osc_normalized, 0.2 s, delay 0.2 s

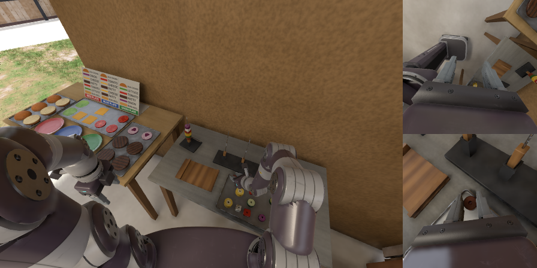R 490 -192 35, 64 29 -71, 43 -90 1, 31. L 245 311 382, 0 0 -100, 100 -9 0, 60. Base. Camera 21 1 907, 68 1 -73, 1 -100 0

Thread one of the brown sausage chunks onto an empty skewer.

[0.001, 0.000, 0.030, 0.000, 0.000, 0.000, 0.47, 0.000, 0.000, 0.000, 0.000, 0.000, 0.000, -0.28, 0.000, 0.000, 0.000]
